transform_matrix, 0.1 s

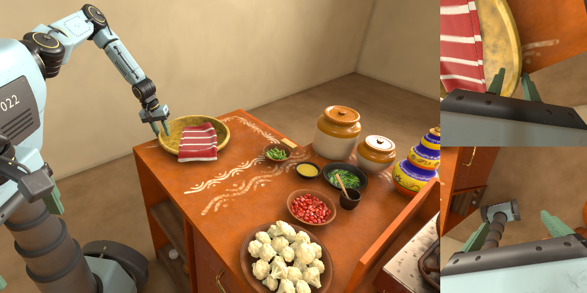R 331 -264 1148, 0 0 -100, 0 -100 0, 110. L 224 519 806, 25 1 -97, -97 -1 -25, 36. Camera 631 -466 1486, -13 80 -59, 99 16 0
right matrix: 1.000 -0.001 0.000 0.331 -0.001 -1.000 0.000 -0.264 0.000 0.000 -1.000 1.148; gripper: 0.110
left matrix: 0.012 -0.969 0.248 0.224 -1.000 -0.011 0.006 0.519 -0.003 -0.248 -0.969 0.806; gripper: 0.036

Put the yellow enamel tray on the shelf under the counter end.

right matrix: 1.000 0.000 0.000 0.331 0.000 -1.000 0.000 -0.264 0.000 0.000 -1.000 1.148
left matrix: 0.012 -0.969 0.248 0.224 -1.000 -0.011 0.007 0.519 -0.004 -0.248 -0.969 0.806; gripper: 0.000
